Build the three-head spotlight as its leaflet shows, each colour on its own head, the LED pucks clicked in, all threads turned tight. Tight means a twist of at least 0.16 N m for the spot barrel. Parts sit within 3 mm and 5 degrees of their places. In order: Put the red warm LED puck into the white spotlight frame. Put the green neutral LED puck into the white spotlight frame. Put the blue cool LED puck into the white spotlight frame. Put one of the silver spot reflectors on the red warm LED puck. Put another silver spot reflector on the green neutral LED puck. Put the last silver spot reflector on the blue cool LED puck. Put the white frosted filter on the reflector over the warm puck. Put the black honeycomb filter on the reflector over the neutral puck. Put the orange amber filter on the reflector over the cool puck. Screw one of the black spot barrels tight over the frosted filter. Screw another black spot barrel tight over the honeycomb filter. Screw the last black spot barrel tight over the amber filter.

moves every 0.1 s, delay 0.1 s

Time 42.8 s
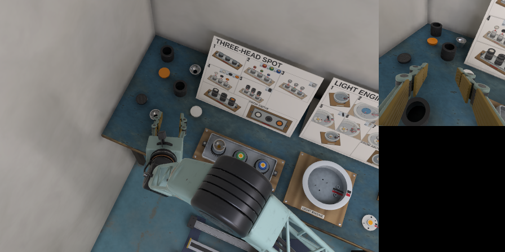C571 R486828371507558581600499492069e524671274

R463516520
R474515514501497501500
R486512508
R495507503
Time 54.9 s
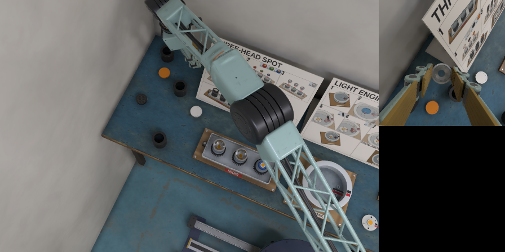C571 R512806425531595501499501400046e549704328

R498486452499493499500
R500496447499493500500
R506502444498492500500
R512504445498492500500
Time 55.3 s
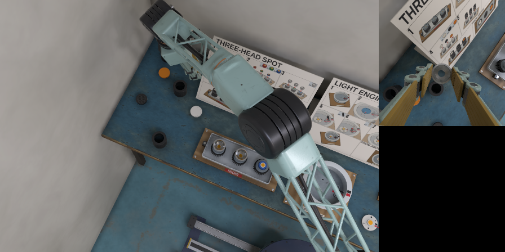C571 R511799406532595504509502400046e550681312

R519504447498492501500
R525505450498491500500
R530505453497491500500
R532505454497492500500
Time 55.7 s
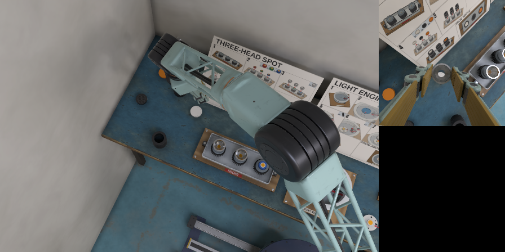C571 R518801384531595509523502403046e556661297

R536505456498492500500
R538505458498491500500
R539505460498491499500
R541505461498492499500
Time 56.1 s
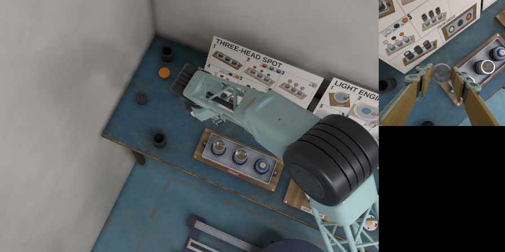C571 R533803365529595513536502407046e565647284

R541505462498492499500
R542506462498492499500
R541507462498492499500
R541509462498492499500
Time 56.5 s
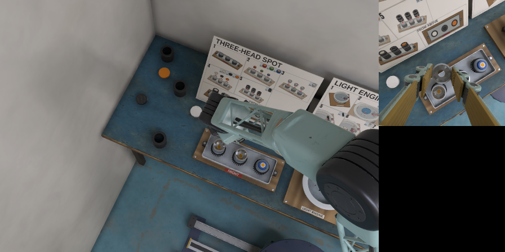C571 R549806349527595517548502412046e575636274

R540512463498492499500
R539516464498492499500
R535521468499493498500
R529526473499494499500
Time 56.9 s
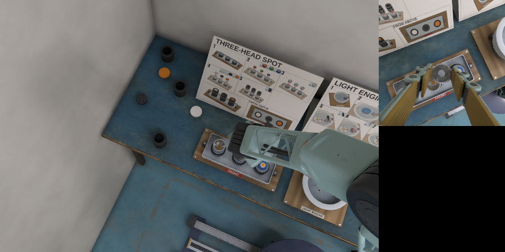C571 R566811333525595520559502419046e582630267

R519525482499496499500
R510520491
R503512497
hold
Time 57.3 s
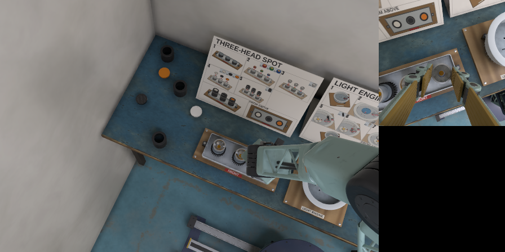C571 R575821325524595521564501423046e582632270

hold
hold
hold
hold
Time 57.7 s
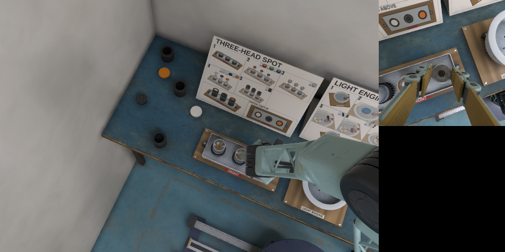C571 R575822325524595520564500423046e581632271

R500505501
R500511501
R500513501
R500511500500500500515
R500506500
